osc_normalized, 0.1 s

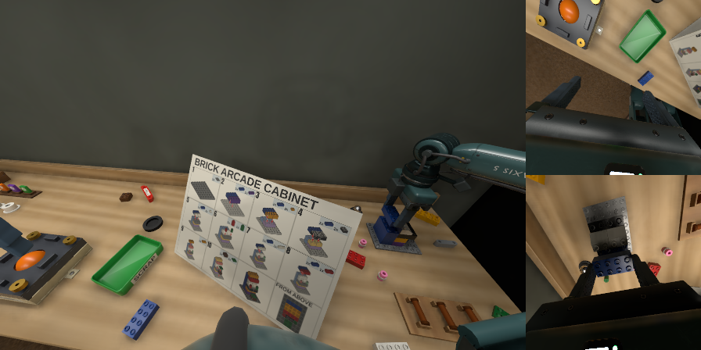R 408 -432 962, 1 0 -100, -96 29 -1, 62. L 321 399 1102, 1 -1 -100, 0 -100 1, 110. Base. Camera 116 -12 1355, 80 -11 -59, -14 -99 0

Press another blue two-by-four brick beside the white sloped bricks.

[-0.003, -0.004, -0.017, 0.000, 0.000, 0.005, 0.06, 0.000, 0.000, 0.000, 0.000, 0.000, 0.000, -1.00, 0.000, 0.000, 0.000]
